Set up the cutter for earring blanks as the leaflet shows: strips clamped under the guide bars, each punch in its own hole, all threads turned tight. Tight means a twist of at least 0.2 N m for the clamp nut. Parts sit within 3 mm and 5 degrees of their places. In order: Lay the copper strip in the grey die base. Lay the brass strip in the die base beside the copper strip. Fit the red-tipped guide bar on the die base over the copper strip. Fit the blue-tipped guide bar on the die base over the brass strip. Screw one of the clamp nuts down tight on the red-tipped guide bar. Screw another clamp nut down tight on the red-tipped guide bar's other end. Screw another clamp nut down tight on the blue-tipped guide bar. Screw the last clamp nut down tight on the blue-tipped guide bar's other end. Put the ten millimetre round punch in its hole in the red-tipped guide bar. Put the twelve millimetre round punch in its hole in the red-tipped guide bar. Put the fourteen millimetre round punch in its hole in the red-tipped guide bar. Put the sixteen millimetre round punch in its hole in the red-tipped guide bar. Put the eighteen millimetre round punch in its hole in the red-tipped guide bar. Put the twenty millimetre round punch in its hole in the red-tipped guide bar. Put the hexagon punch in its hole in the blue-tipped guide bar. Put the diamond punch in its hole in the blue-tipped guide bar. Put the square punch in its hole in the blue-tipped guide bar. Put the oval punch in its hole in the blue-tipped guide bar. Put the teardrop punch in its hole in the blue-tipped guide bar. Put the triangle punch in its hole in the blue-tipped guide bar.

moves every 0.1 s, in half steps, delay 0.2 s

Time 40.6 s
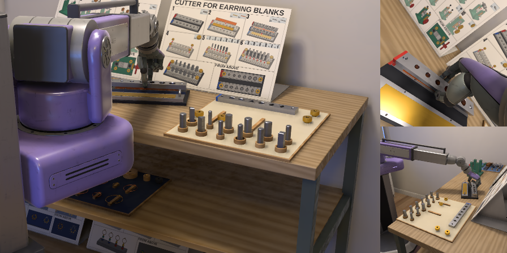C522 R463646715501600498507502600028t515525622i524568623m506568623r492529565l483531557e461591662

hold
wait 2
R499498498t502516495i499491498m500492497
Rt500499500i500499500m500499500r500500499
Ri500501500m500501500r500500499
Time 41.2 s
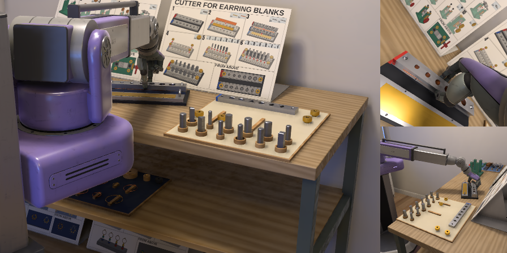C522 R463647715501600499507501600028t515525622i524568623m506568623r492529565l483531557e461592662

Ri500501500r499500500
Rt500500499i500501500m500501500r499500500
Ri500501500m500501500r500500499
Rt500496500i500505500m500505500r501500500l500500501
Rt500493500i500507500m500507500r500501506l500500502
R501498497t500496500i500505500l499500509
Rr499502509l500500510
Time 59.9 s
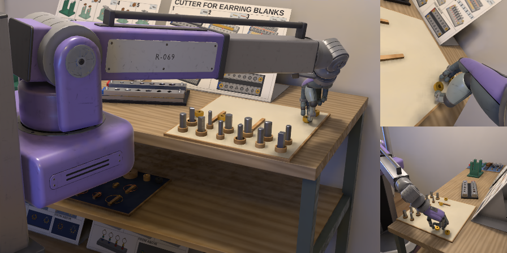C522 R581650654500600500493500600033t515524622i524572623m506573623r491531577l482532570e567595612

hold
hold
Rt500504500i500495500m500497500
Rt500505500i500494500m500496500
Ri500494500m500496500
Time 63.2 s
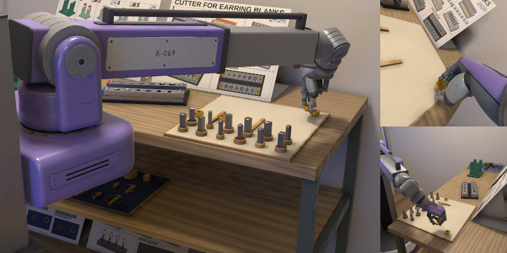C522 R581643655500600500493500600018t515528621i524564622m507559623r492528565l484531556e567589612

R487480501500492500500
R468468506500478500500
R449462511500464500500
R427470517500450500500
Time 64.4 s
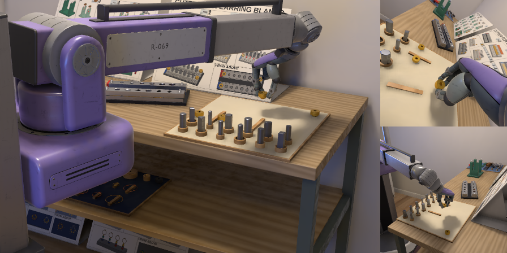C522 R548636662501600500425500566017t516528622i524564623m506558622r492529564l483531556e554583628

R497496497500498500500
R499496498
R499498498
Rm500495498
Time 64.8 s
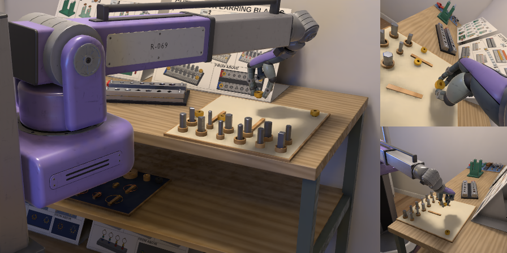C522 R547636663500600500422500563017t516528622i524564623m506558622r492529564l483531556e553584630

hold
B500501501
B503508508
B507520520
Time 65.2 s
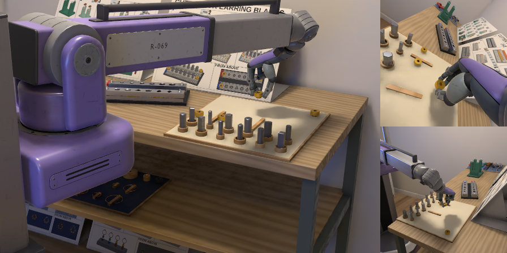C522 R546636663500600500422500563017t516528622i524564623m506558622r492529564l483531556e553584630

B510534533
B513545544
B516552552
R498498501 B516554554
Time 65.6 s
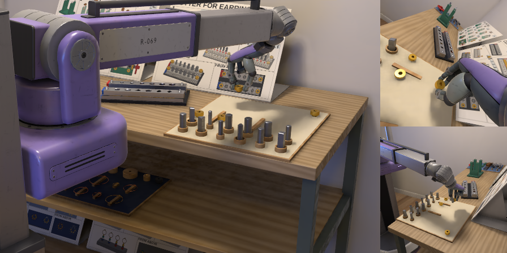C522 R529636680500600500418500557017t516528622i524564623m506558622r492529564l483531556e542584644

Rt499513496 B515553553
B513547547
B511538538
B508524525
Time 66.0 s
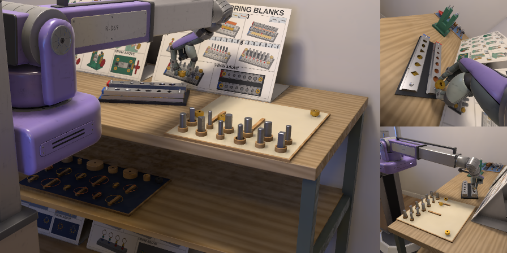C522 R486636715500600500410500543017t515529622i524564623m506558622r492529564l483531556e505584680

B504511512
hold
hold
hold
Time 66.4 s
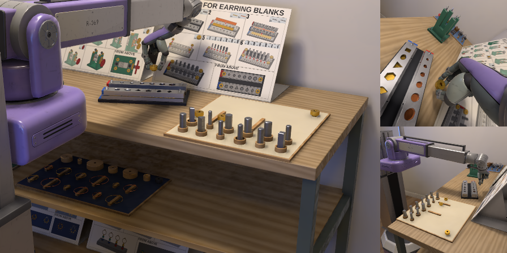C522 R469636725500600500407500537017t514529621i524564623m506559622r492529564l483531556e485583696

hold
hold
hold
R494498496500496500500t502513496
R483498494500492500500
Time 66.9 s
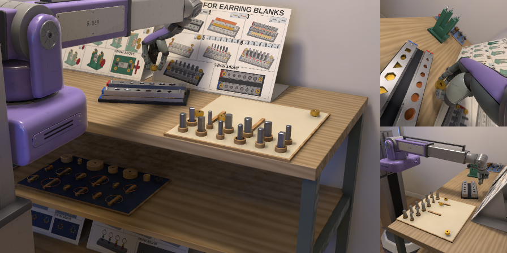C522 R469636725500600500407500537017t514529621i524564623m506559622r492529564l483531556e485584696

R455498489500478500500
R429500482502466499500
R401506475503452501500
R385510473503444501500
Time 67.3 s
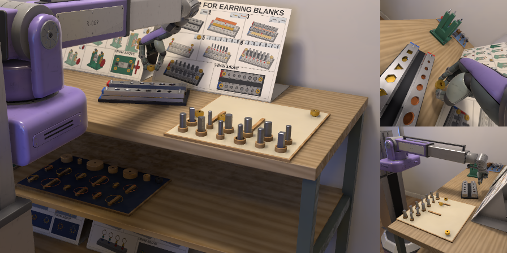C522 R465636724500600500405500531017t515529622i524564623m506559622r492529564l483531556e481584697

R389512473501446502500
R410510476501456502500
R440506484501470502500
R469502490500484500500
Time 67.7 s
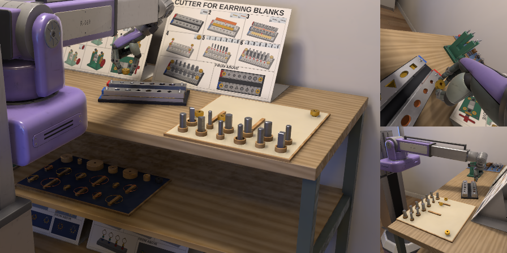C522 R444639720500600502400500496017t515529622i524564623m506559622r492529564l483531556e463585700

R490500495
hold
R501498497499500503500
hold
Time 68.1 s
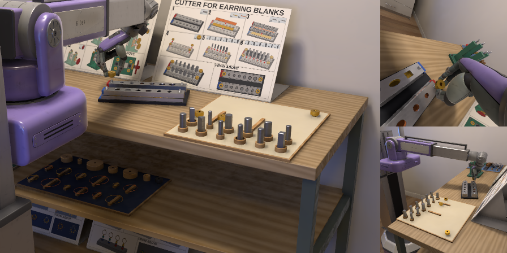C522 R435640718500600502402500481017t515529622i524564623m506559622r492529564l483531556e455587702

hold
R501496497500494500500
R499496498501486502500
R497496497501474502500
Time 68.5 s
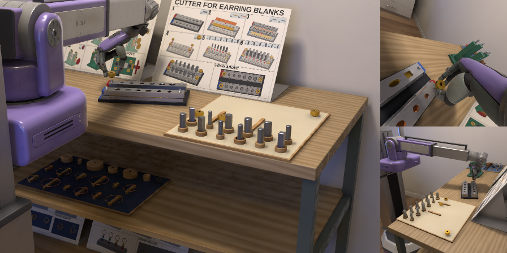C522 R435640718499600501402499481017t515529622i524564623m506559622r492529564l483531556e455587702

R496498495501464504500
R497498497501468504500
R499498496501478502500
hold
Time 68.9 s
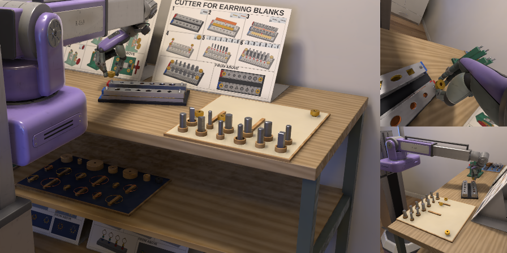C522 R435640718497600501406498465017t515529622i524564623m506559622r492529564l483531556e454587706

R501496497500496500500
hold
hold
hold
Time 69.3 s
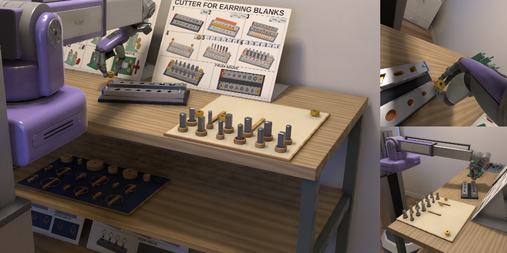C522 R434640718496600501410497456017t515529622i524564623m506559622r492529564l483531556e453587708

R502500495
R504504494
R504506494
R503508497
R501508497501500502500
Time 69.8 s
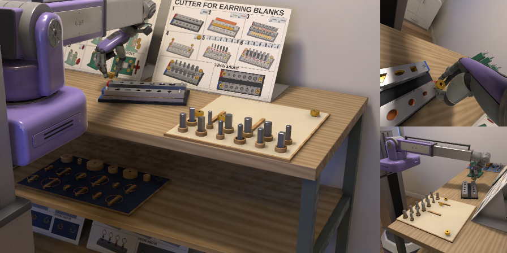C522 R435641717496600501410497456017t515529622i524564623m506559622r492529564l483531556e453588708

R501508497
R501504497
R499502496
hold
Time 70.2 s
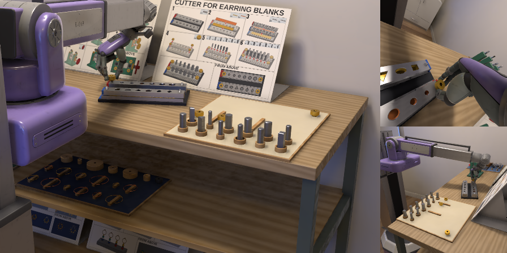C522 R435643717495600501410496456017t515529622i523563623m506558622r492529564l483531556e454590708

Rt501512497i500493499m499497499
R501500497t502514496m499496499
Ri499493498
hold
R500500496500510500500t503521492i498489497m500493497
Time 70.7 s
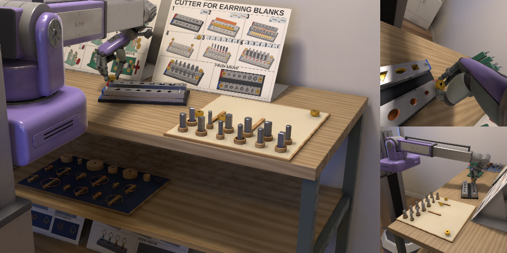C522 R435643717495600501410497456017t515528622i524563623m506558622r492529564l483531556e454590708

R501500497500526500500t503527489i498485496m500490495
R501500497500554500500
R502500495502586499500t505528488i497483495m500488494
R504500494502608499500m500489495
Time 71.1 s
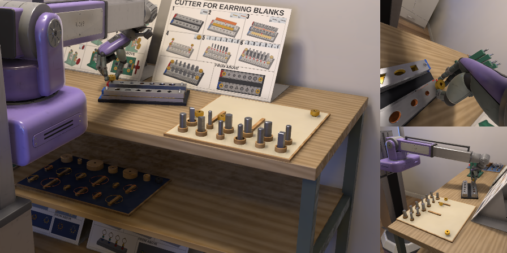C522 R435643718496600502407497463015t514529621i525563623m505557622r492529564l483531556e455590706

R504500494500618500500t508528488
R503500492500620500500
R503500490502620499500
R502500489502620499500t509525490i496485496m499489495
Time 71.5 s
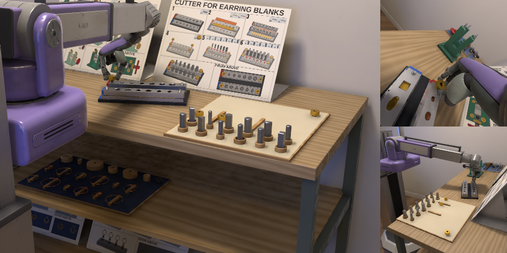C522 R436643718498600503405497530014t512530621i525562623m506557622r492529564l483531556e456590688

R500500489502620499500t509522492i496486496m499491496
R498500488502616499500t508520493i496487497m500492497
R498502488501606497500t507517494i497488497m501494497
R496502489501602497500t507514495i498489497m501495498
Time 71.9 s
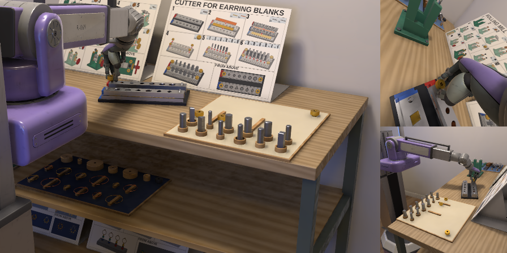C522 R437643717501600503458498591014t513531621i525563623m505557623r492529564l483531556e444589668

R495502491501602497500t506512496i498489497
R493500492501604497500t505515495i497484496m500491496
R491500493501608497500t502524490m499487493
R492500495499614498500t502526489i497482495m499486493
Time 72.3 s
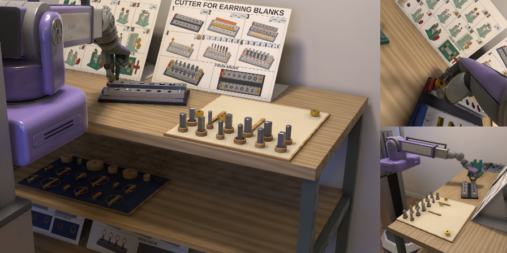C522 R437643716503600501529498596015t516531621i525565623m506558623r492529564l483531556e427589663

R492500497499620498500t502527488i497480494m500485493
R493500498499618498500i497478494
R493500498499618498500t503525489m499487494
R491500504500618500500t504522491i496483496m497489495
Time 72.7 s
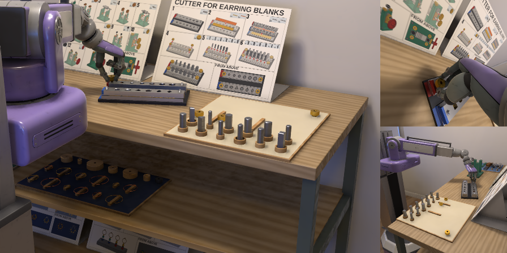C522 R436643715504600499588498547013t515533621i525566623m506557622r492529564l483531556e411589675

R491500505498620501500t507516493i495485496m498494497
R495500504498618501500t508511496i495487497m501505503
R497498503496596501500t508507498i496489498m501508504
R501498502496566501500t507505499i498489498m501509504
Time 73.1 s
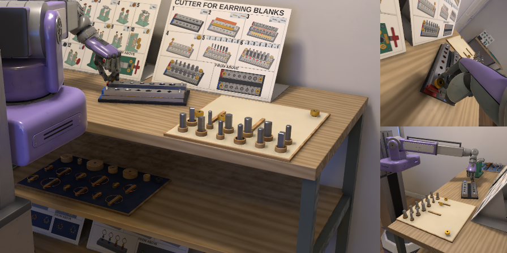C522 R435643715502600497595497467006t511536620i526566623m505548619r492529564l483531556e407590697

R503498501498536501500t506503499i498490498
Rt504503499i499491499m500502501l501500502
R502500499500504500500m500499500r499500500l501500503
Rt505508498i498490498m500495498
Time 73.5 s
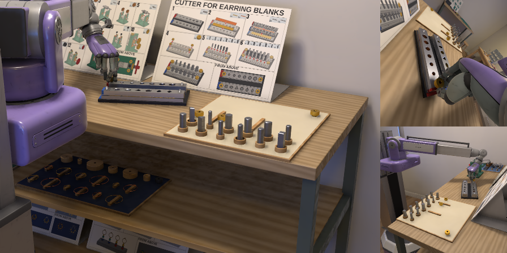C522 R434643715500600495567497426013t514533621i524566623m506557623r492529564l483531556e413590711

Rt506514495i498488497m500493496r500500499l500500502
R503500501t504509497i499492498m500496498l500500501
R506500504t500501500i500499500m500502501r500500499l500500499
R508498505500492500500t500499500i500501500m500504502
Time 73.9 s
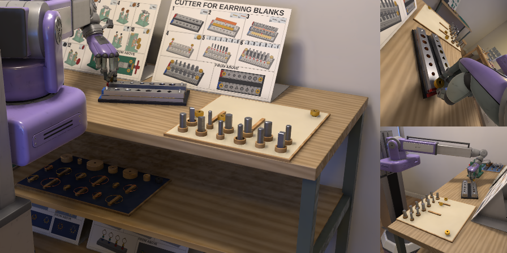C522 R434643715500600495566496425012t514532621i524565623m506554622r492529566l483531558e413590711

R508498503500478500500t500498500m500504501
R507500502500456500500t501498500m500504501
R505500502503426501500i500501500m500503501
R503500501503400501500t501496500i500504500m500506501
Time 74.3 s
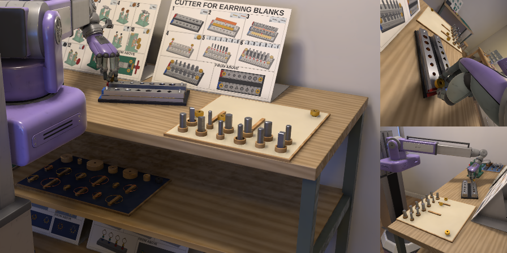C522 R434643716500600495570496429016t513531621i525568624m506556622r492529565l483531557e412590710

R503498501502386499500t501492500i500508499m501512500r500500504l501499504
R501498502502384499500t501494500i499503499m501515499r500499506l500499507
R499498498502384499500t501498501i499499500m501513499r499502509l500501507
R500498496502384499500i499497500m500503500r499502506l500501505
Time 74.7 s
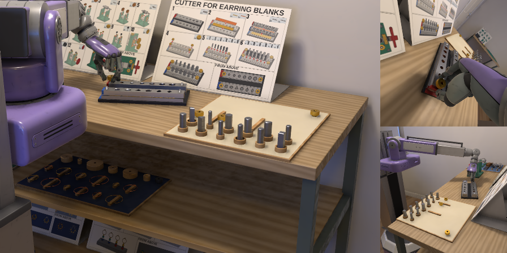C522 R435643716502600495599498483026t514526621i525571624m506564623r492529566l483531558e407590694

R502498495504384499500i500498500m500497501r499502505
R500498496504386500500t500501500m500496500r500501503l500501502
R500496496503390501500r500501503l500501502
R502496495503394501500m500499500l499501505
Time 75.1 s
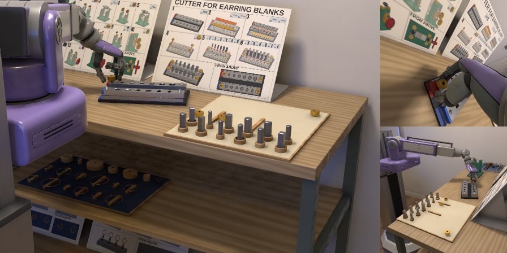C522 R435644716505600498580498560032t515524622i524570623m506573623r491530575l483531565e413590673

R503496497503398503500
R504496499503400503500
R504496499501394504500
R504496499501388504500
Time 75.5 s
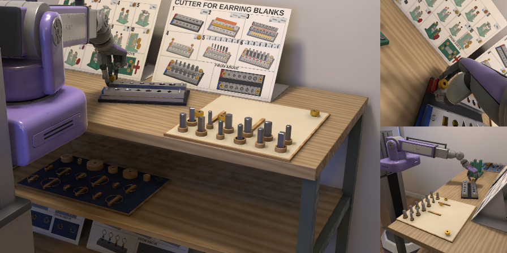C522 R435644716505600501518498598031t515525622i524570623m506571623r491531578l482532569e427589662

R502496499501384504500
R503496501501384504500
R502496499500384504500
R502496499496384506500
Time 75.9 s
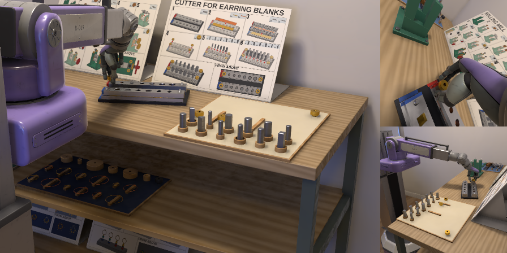C522 R435643716503600504445498583030t515525622i524570623m506570623r491532578l482532570e445589669

R502498499493384505500
R503498501493386503500
R503496501494408502500
R500494500494436502500
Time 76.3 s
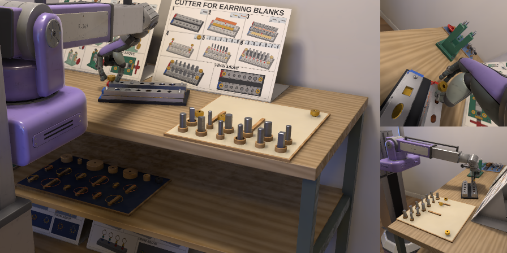C522 R435644716498600504402498518030t515525622i524570623m506570623r491532578l482532570e456590689

R501496497496466501500
R501496497
hold
hold
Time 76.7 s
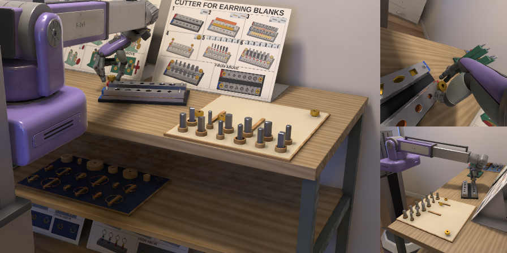C522 R435643716496600500405497470030t515525622i524570623m506570623r491532578l482532570e455591704

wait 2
Rt500501500i500497500m500498500
Rt500505500i500494500m500495500
R499498496500502500500t500508500i500493500m500494500
R499498496500506500500t500500499i500493499m500494500
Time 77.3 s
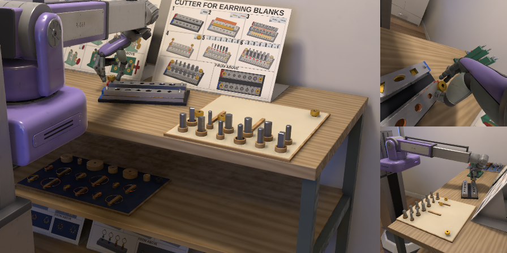C522 R435643716496600499405496469029t515525622i524569623m506569623r491532578l482532570e455591705

R499498496500516500500t500499499i500495499m500494500
R501498497500534500500t501509497i499497499m500497498r500500499l501500500
R501498497500566500500t502521494i499493498m499494496r500499496l501500497
R500498496500596500500t504531489i498488497m499489494l502499496
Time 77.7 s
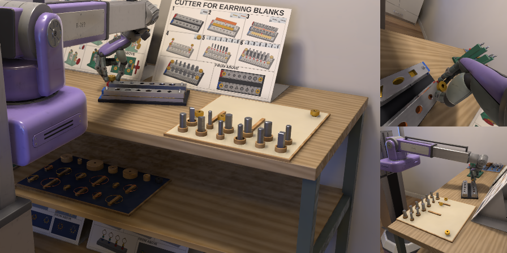C522 R435643716497600499403496477022t514524622i524561622m506562623r491532578l482532570e456591703

R500496494502612499500t505531488i498486496m499487494r500499496
R498496494502616499500r500499496l502500496
R499498496502616499500r500499496l501500496
R500498496502618499500r500499496l501499496
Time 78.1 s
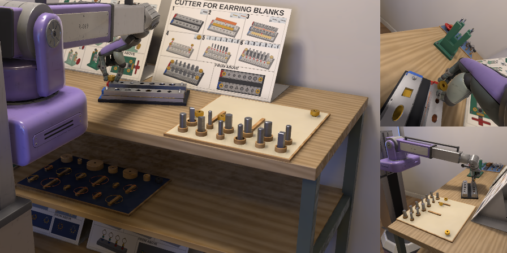C522 R435643716497600501409497541017t512529622i524560622m506562622r491531575l483531566e456590687

R500498494502618499500m500486494r500499496l501499496
R498498494504616499500t507528488i497486495r500499496l501500496
R498498494503610497500i497485495m500484493r500499496
R498498494501602497500t508526489r500499496
